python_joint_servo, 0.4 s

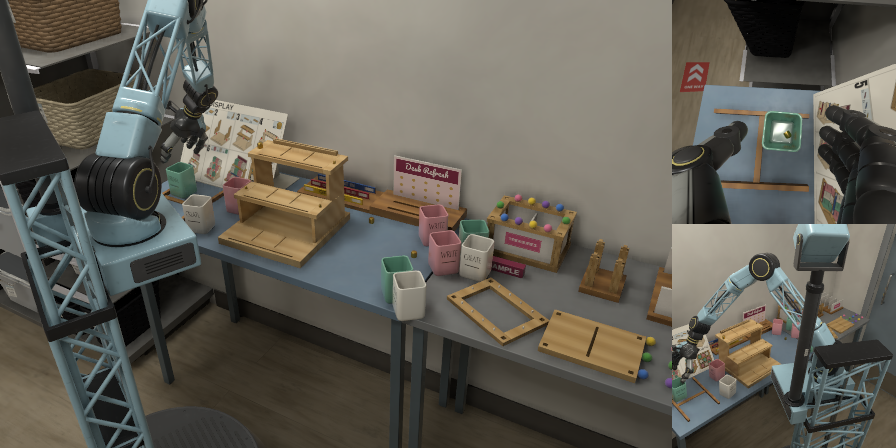R joints -41 44 18 103 42 26 -12, 381 670 168, -24 48 -85, 89 46 1, 99, tips 0 -62 176, 30 63 178, 0 60 178, -30 63 178. Torso joints 599. Base. Camera -137 -1249 1020, 43 74 -52, 85 -52 -3
arm.servo_j([-0.712, 0.765, 0.312, 1.803, 0.725, 0.446, -0.206])
arm.gripper.move(0.099)
arm.move_thumb(0.000, -0.062, 0.176)
arm.move_index(0.030, 0.063, 0.178)
arm.move_middle(0.000, 0.060, 0.178)
arm.move_ring(-0.030, 0.063, 0.178)
torso.move(0.599)
base.move(0.000, 0.000, 0.000)

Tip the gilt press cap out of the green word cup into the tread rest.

arm.servo_j([-0.445, 0.882, 0.552, 1.866, 1.062, 0.417, -0.695])
arm.gripper.move(0.100)
arm.move_index(0.030, 0.061, 0.179)
arm.move_ring(-0.030, 0.061, 0.178)
